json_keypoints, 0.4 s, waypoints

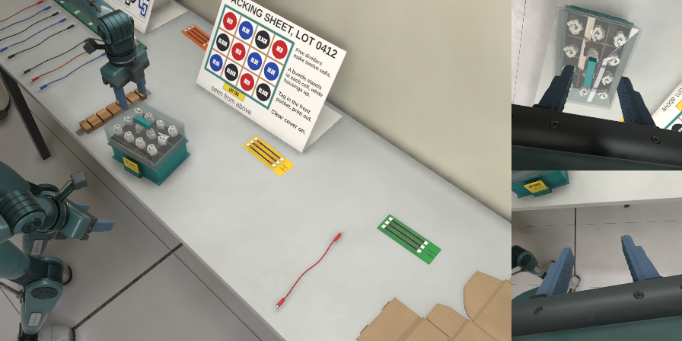R 388 -332 204, 43 39 -81, 66 -75 -1, 60. L 503 4 207, 0 0 -100, 75 66 0, 55. Base. Camera 561 -1005 1132, 15 60 -78, 97 -25 0
{"right": {"points": [336.9, -378.7, 301.6, 362.2, -301.7, 204.5, 414.8, -361.8, 203.4]}, "left": {"points": [502.1, 4.2, 326.7, 530.8, 29.0, 206.8, 474.3, -20.6, 206.6]}, "base": [0.0, 0.0, 0.000]}

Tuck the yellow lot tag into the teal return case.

{"right": {"points": [335.9, -377.1, 301.4, 362.0, -301.4, 203.6, 414.7, -361.4, 203.7]}, "left": {"points": [469.1, 74.5, 366.7, 499.0, 101.2, 246.7, 438.7, 48.2, 246.7]}, "base": [0.2, -0.3, 0.000]}
